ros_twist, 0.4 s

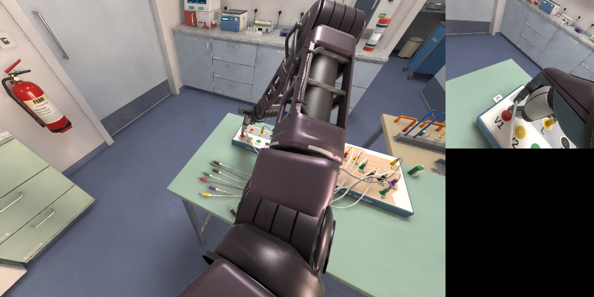R 325 -587 941, 26 13 -96, 47 -88 0, 0, tips 12 30 105, 13 48 106, 5 37 62, -8 34 55, -18 33 50. Base. Head -56 48. Camera 94 -69 1413, 37 -56 -74, -83 -55 0

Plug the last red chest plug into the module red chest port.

twist: {linear: {x: 0.004, y: 0.006, z: -0.004}, angular: {x: -0.15, y: 0.29, z: 0.00}}
gripper: {position: 0.000}
thumb: {thumb_x: 0.000, thumb_y: 0.020, thumb_z: -0.002}
index: {index_x: 0.002, index_y: -0.017, index_z: -0.004}
middle: {middle_x: 0.000, middle_y: 0.000, middle_z: 0.000}
ring: {ring_x: 0.000, ring_y: 0.000, ring_z: 0.000}
little: {little_x: 0.000, little_y: 0.000, little_z: 0.000}
cmd_vel: {linear: {x: 0.000, y: 0.000}, angular: {z: 0.000}}
head: {pan: 0.00, tilt: 0.00}
